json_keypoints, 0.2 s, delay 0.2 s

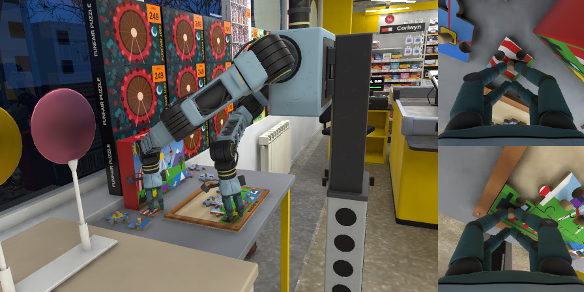R 232 112 35, -11 -8 -99, 59 -81 0, 7, tips 19 -11 130, 19 12 131, -19 4 130, -19 -7 130. L 529 136 26, -4 -3 -100, 59 -81 0, 9, tips 18 12 131, 19 -13 132, -19 -7 132, -19 7 132. Base. Camera -156 1012 518, 42 -87 -25, -90 -42 -5
{"right": {"points": [245.5, 122.0, 153.8, 224.3, 122.7, 35.0, 240.0, 101.1, 35.0], "thumb": [18.6, -11.0, 130.3], "index": [18.6, 11.8, 131.0], "middle": [-18.6, 4.1, 130.4], "ring": [-18.6, -7.4, 130.3]}, "left": {"points": [534.2, 139.6, 146.3, 537.7, 124.3, 26.5, 520.6, 147.9, 26.5], "thumb": [18.5, 11.9, 131.3], "index": [18.6, -13.4, 131.6], "middle": [-18.6, -6.9, 131.9], "ring": [-18.6, 6.9, 131.9]}, "base": [0.0, 0.0, 0.000]}

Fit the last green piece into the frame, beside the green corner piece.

{"right": {"points": [245.0, 122.6, 160.3, 222.5, 125.0, 41.4, 240.7, 99.9, 41.5], "thumb": [18.6, -14.5, 130.7], "index": [18.6, 15.0, 131.0], "middle": [-18.6, 7.4, 130.6], "ring": [-18.6, -10.7, 130.4]}, "left": {"points": [534.4, 139.7, 145.5, 534.9, 127.9, 25.7, 523.2, 144.1, 25.7], "thumb": [18.5, 0.6, 127.3], "index": [18.6, 1.7, 125.6], "middle": [-18.6, 4.3, 124.8], "ring": [-18.6, -5.2, 124.8]}, "base": [-0.1, -0.1, 0.000]}
